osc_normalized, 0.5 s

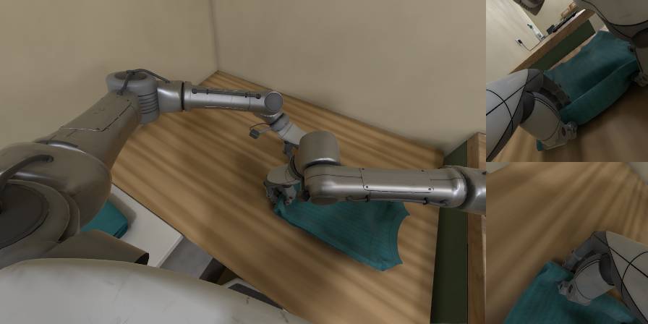R 430 12 21, -6 -32 -94, 18 93 -33, 6, tips 17 42 132, 24 64 135, 6 65 134, -11 63 132. L 582 -8 19, -5 -26 -96, 19 95 -27, 22, tips 17 -37 131, 25 -73 134, 7 -77 134, -11 -76 132. Base. Head 20 53. Camera 126 26 584, 56 21 -80, 35 -94 0

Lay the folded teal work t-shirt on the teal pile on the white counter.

[0.000, 0.000, 0.000, 0.000, 0.000, 0.000, 1.00, 0.000, 0.000, 0.000, 0.000, 0.000, 0.000, 0.000, 0.000, 0.000, 0.000, 0.000, 0.000, -0.007, -0.027, -0.002, -0.089, 0.021, 0.001, 0.74, 0.001, -0.003, 0.008, -0.003, 0.018, 0.002, 0.000, 0.021, 0.001, 0.000, 0.032, 0.000, 0.000, 0.000, 0.000, 0.000, 0.000]
